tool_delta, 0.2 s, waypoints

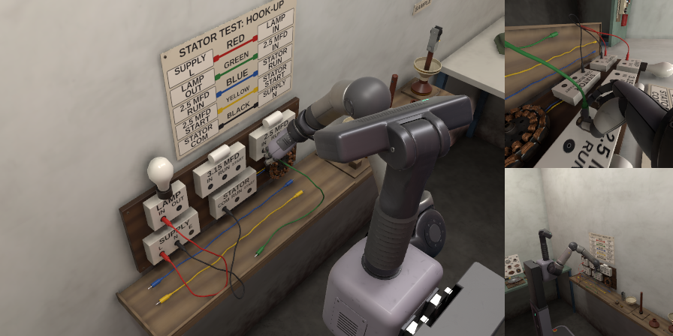R 38 964 1043, -34 77 54, -71 17 -69, 2, tips 15 28 91, 17 48 92, 6 38 53, -8 36 46. Base. Camera 1181, -1 70 72, 100 1 0

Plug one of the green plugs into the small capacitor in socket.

R497500502500499500498t501509496i501491495m500500500r500500500
